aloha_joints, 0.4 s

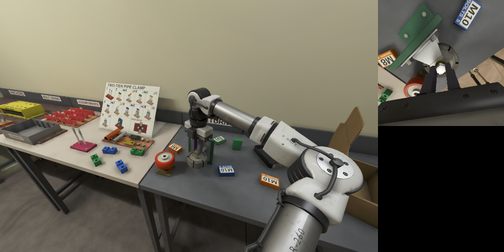R joints 55 107 -78 99 -71 99 93, 730 -28 136, 0 0 -100, -72 -69 0, 20. Torso joints 627. Base. Camera 261 1 514, 87 1 -49, 1 -100 0
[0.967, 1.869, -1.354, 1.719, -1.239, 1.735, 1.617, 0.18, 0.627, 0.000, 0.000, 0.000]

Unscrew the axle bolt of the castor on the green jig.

[0.956, 1.830, -1.317, 1.719, -1.273, 1.778, 0.809, 0.00, 0.628, 0.000, 0.000, 0.000]
